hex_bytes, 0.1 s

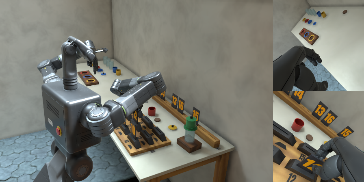R -11 719 1353, 6 100 4, 91 -7 41, 9, tips 15 34 124, 24 58 126, 7 58 125, -10 42 57, -22 41 52. L -299 560 1666, 0 100 0, 8 0 -100, 49, tips 15 -15 125, 24 -79 126, 6 -78 125, -10 -40 66, -21 -39 60. Base. Camera 850, 0 40 92, 100 1 0

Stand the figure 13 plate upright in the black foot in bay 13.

80780875E800800800C728008008008008008008008008008007F283A7FF80A81E8008008008008008007EB800800800800800800800800800800800800800800800800800800
